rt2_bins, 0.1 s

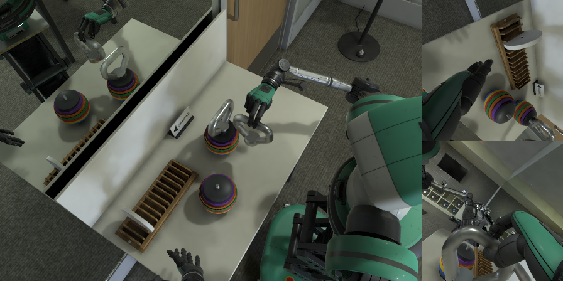R 399 -186 267, 17 72 -68, 16 66 74, 20, tips 16 29 125, 23 64 125, 7 63 125, -10 43 56, -22 42 51. L 491 223 197, 14 -98 -13, -36 -17 92, 27, tips 55 -104 74, 27 -143 97, 4 -150 106, -17 -144 97, -39 -120 89. Base. Camera 321 427 1240, 18 -46 -87, -95 -30 -4

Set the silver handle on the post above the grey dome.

0 134 143 131 127 129 127 242 128 128 128 128 128 128 128 128 128 128 128 128 128 128 128 128 128 128 128 128 128 182 128 128 128 128 128 128 128 128 128 128 128 128 128 128 128 128 128 128
